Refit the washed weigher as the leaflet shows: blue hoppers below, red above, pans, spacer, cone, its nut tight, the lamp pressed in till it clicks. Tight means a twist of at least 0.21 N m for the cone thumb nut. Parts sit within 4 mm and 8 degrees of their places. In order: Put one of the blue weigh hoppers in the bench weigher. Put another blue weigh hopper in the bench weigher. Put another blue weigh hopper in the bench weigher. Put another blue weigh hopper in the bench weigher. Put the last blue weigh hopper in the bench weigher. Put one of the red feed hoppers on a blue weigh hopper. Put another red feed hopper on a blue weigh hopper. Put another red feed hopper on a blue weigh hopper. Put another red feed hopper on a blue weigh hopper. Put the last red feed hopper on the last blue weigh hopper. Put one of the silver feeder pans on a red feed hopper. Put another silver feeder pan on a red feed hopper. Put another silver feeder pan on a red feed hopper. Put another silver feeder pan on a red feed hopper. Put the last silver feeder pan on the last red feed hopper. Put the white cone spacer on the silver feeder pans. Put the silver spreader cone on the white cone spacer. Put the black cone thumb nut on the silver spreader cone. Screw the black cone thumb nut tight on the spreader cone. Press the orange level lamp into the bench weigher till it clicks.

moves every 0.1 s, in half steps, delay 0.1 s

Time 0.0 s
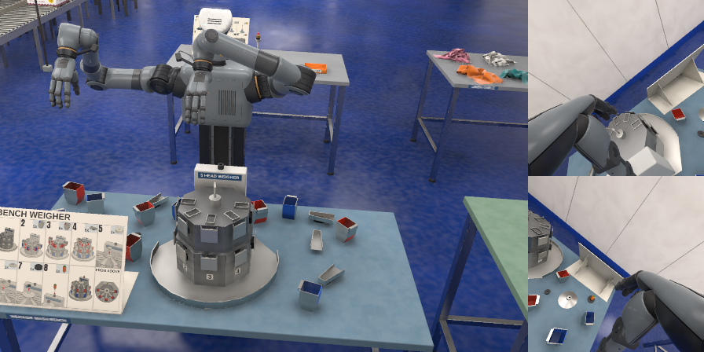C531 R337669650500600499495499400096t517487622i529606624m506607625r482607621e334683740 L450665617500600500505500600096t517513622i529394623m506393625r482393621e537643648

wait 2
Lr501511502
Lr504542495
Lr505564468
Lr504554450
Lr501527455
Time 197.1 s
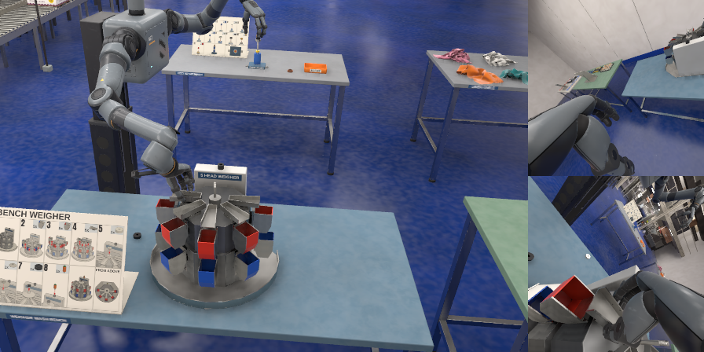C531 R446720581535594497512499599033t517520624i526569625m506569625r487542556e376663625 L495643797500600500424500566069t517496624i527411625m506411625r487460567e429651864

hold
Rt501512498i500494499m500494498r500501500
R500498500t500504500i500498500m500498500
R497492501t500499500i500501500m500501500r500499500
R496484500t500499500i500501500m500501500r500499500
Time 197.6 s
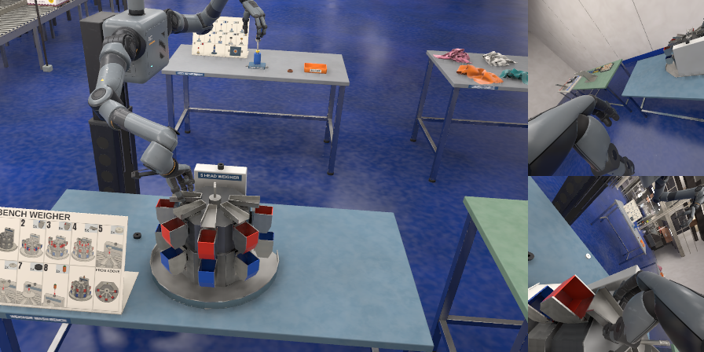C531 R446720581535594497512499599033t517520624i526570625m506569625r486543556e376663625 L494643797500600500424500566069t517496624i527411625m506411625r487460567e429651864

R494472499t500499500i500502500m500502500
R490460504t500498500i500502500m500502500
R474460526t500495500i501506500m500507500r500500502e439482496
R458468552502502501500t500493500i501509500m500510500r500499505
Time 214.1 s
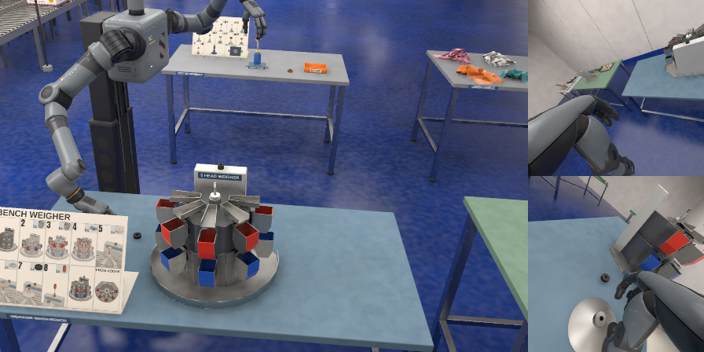C531 R365771600500600500600500494025t518518607i527575609m506544575r487540567e315680671 L494643797500600500424500566069t517496624i527411625m506411625r487460567e429651864

Rt499498504i500504506
Rt499491512i501513513
Rt499479515i502524515
Rt500474511i502525508
Rt500478504
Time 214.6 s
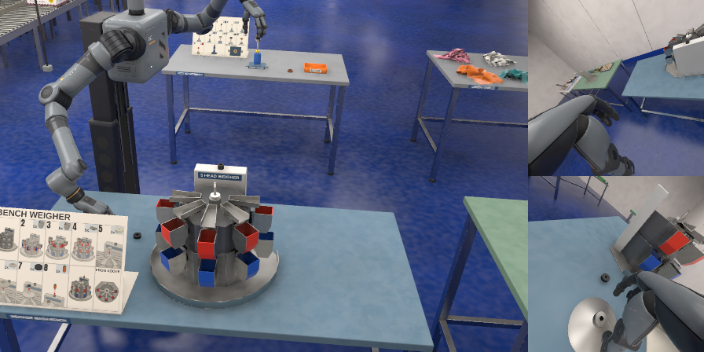C531 R365771600500600500600500494048t516504621i528594624m506544575r487540567e315680671 L494643797500600500424500566069t517496624i527411625m506411625r487460567e429651864

Ri501507499
hold
hold
hold
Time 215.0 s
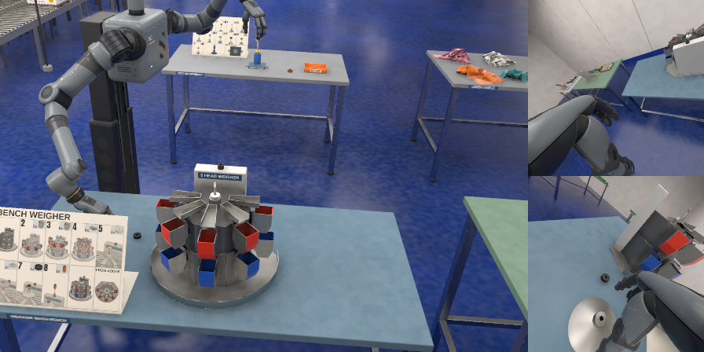C531 R365771600500600500600500494070t516488622i529606623m506544575r487540567e315680671 L494643797500600500424500566069t517496624i527411625m506411625r487460567e429651864

R499504502t500509502i499491502
R499508502t500515502i498486502
R500510500t500517501i498485501
R500510500t500512500i499489500
R500510500t500510499i499491499
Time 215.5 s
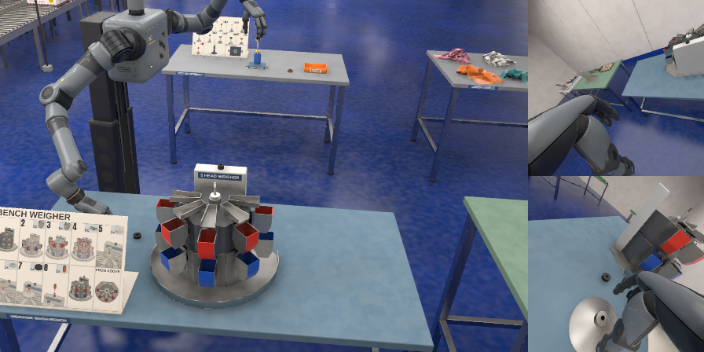C531 R365772600500600500600500494055t517498624i528595626m506544575r487540567e315680671 L494643797500600500424500566069t517496624i527411625m506411625r487460567e429651864

R499508502t500511500i499490500
R501508503t500508500i499489500
R502510501i499495500
R500514500i499495500
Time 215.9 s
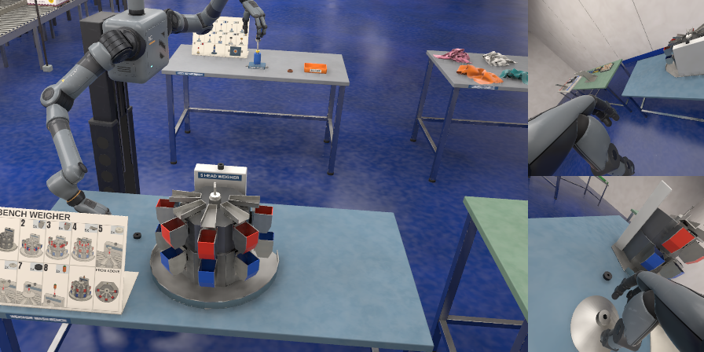C531 R365775600500600500600500494032t517513624i527580625m506544575r487540567e316681671 L494643797500600500424500566069t517496624i527411625m506411625r487460567e429651864

R500520500t500501500i500497500
R500524500t500502500
R500524500t500503500
R500522500499498502500t500503500i499495499m500500499
